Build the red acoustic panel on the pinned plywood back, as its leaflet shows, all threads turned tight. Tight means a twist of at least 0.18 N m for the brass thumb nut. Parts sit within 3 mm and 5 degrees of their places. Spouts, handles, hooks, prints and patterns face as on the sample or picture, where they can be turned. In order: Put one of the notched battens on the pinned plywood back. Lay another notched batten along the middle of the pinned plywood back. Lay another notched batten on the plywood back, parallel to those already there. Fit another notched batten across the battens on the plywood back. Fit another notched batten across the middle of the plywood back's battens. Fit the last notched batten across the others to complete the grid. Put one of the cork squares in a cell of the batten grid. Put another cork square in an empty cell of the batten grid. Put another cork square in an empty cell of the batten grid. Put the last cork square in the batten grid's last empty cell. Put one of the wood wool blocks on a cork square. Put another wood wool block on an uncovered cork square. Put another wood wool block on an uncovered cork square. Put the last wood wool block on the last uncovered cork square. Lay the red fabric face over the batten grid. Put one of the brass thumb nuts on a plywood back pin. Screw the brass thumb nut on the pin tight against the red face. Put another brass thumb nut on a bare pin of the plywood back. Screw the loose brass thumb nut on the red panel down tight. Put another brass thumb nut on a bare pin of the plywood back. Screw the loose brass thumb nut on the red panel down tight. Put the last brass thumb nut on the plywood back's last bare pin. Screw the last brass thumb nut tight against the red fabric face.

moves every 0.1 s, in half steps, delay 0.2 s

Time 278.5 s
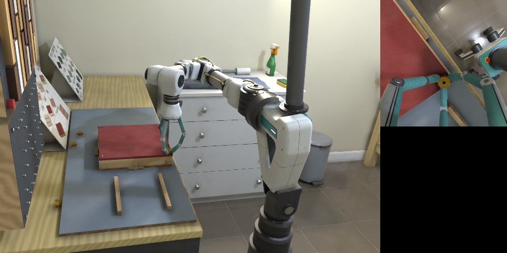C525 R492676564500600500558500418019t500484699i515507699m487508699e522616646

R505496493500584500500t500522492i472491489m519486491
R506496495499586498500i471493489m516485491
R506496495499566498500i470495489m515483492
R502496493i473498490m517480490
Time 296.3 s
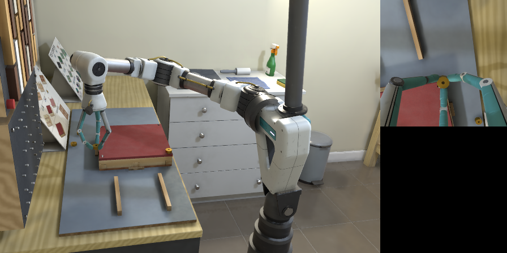C525 R429661541500600500405500532019t500484699i513508700m486508699e485609608

R510506534500460500500
Rt500510497i489491495m510493496
R505500506500492500500
R503498500m510492496
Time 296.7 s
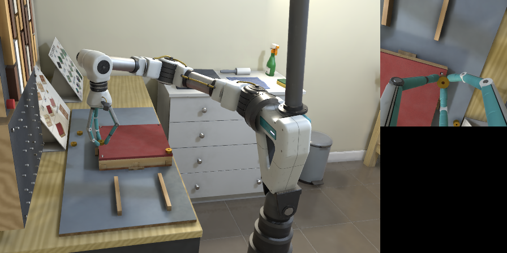C525 R431662548500600500400500496019t500484699i513508700m486508699e488611614

hold
hold
R503516497
R503536497
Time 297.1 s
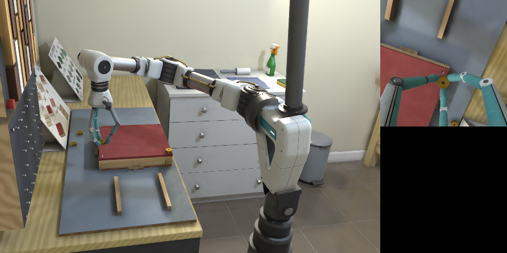C525 R431662549500600500400500494020t500483699i514507699m486508699e488611614

R503554497
R500558497
R502548499
R502534499
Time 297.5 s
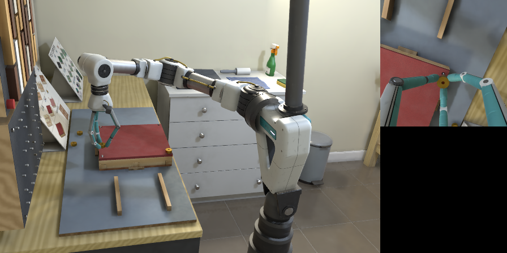C525 R431668549500600500400500494020t500483699i513507699m486508699e488613614

R502520499
hold
R503506497
R503504497
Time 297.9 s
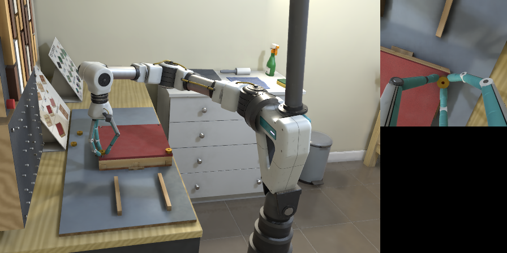C525 R431674549500600500400500494020t500483699i514507699m486508699e488615615

R503502500
hold
Rt500512496i487490495m512491495
Rt500513495i485489494m513490494
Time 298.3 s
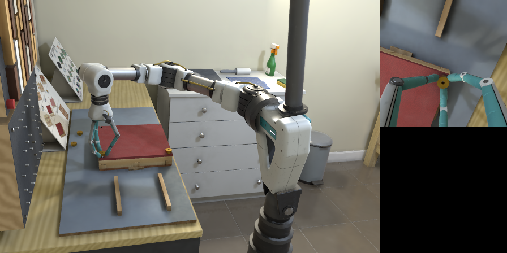C525 R431675549500600500400500494019t500483699i514507699m486508699e488616615

Rt500515495i484488493m515489494
Rt500514495
R502500499500508500500
R503500500500544500500m514489494
R503500500500588500500
R504500499500626500500
R504500499500644500500e501498502
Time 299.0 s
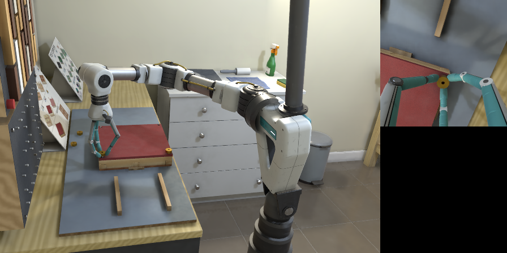C525 R430675549500600500400500505019t500483699i514507699m486508699e488616615

R504500499500652500500
R504500499500654500500
R504500499500656500500
R504500499500656500500
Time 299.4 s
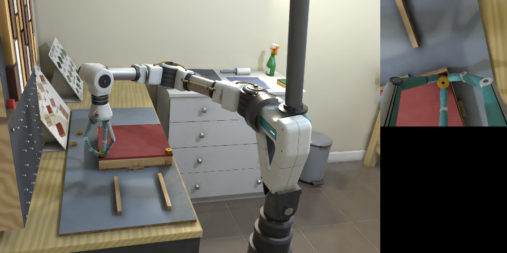C525 R430675549500600500429500570019t500484699i514507699m486509699e489616615

R503500497500656500500
R503500497500656500500
R503500497500656500500e500498500
R503500497500656500500i483489493m513487494
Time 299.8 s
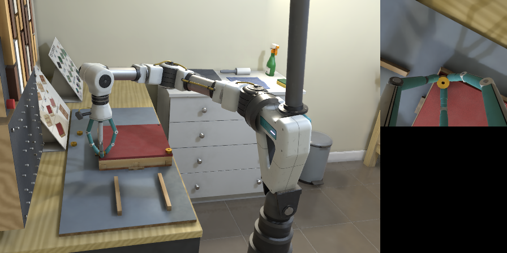C525 R431675549500600499503501600019t500484699i514507699m486509699e489616616

R503500497500656500500
R503500497500656500500
R502500496500656500500
R502500496500656500500
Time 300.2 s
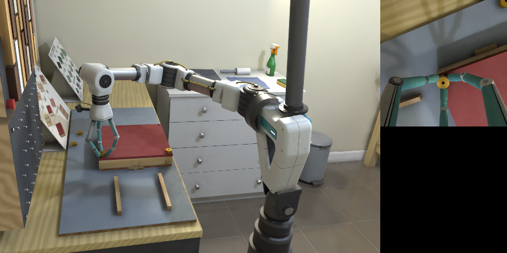C525 R431675549500600500575500566019t500484699i513507699m486508699e489616616

R500500497500656500500e499500498
R500500497500656500500
R500500497500656500500
R500498497500656500500
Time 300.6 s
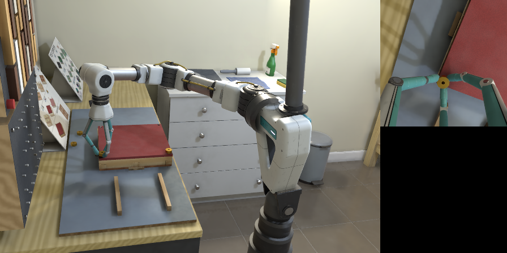C525 R431675549500600500600500490019t500484699i513507699m486508699e489616615

R502498499500654500500
R502500499500654500500
R502500499500656500500e500498500
R500500500500656500500
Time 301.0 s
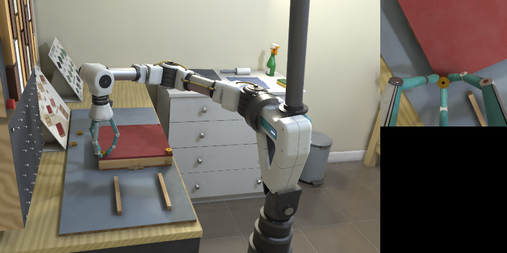C525 R431675549500600500561500421019t500484699i514507699m486508699e488616615

R500498500500656500500
R500498500500648500500t500510497i487491495m510490496
R503500500500610500500t500503499i496497499m503497499
R503500500t500499500i500501500m499500500
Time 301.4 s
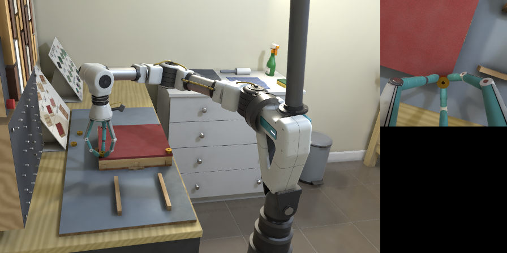C525 R431675549500600500484500401019t500484699i514507699m486508699e488616615

Rt500499500i501501500m499501500
Rt500498500i501501500m498500500
Rt500498500i501500500m498500500
hold
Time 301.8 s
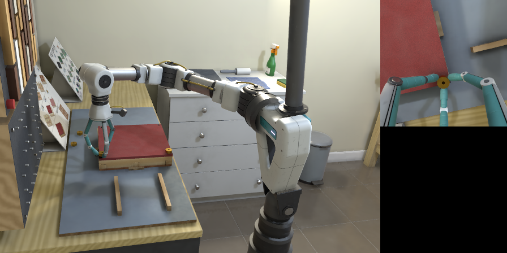C525 R431675549500600500449500414024t500482699i516509700m484510699e489616615

Rt500501500
R502496499500492500500t500499500i502501500m499501500
R502496499500454500500
R502496499500410500500t500498500i503502500m499501500
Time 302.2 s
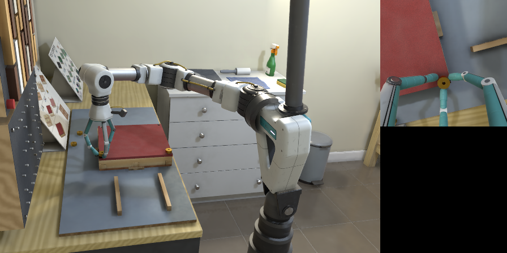C525 R431675549500600500449500414026t500481699i517509700m483510699e489616615

R503496497500374500500t500498500m499501500
R503498497500356500500m498501500
R503498497501348502500e500496500
R503498497501346502500t500499501
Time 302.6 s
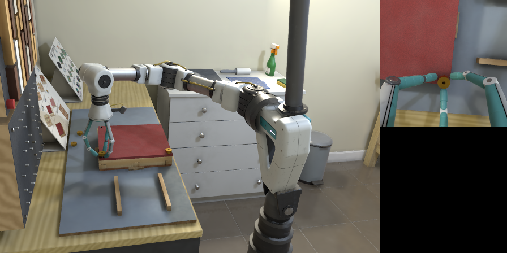C525 R431675549500600500501500400032t500478699i520511700m481511699e488616615

R502496499501344502500
R502496499500344500500
R503496500500344500500
R504496499500344500500
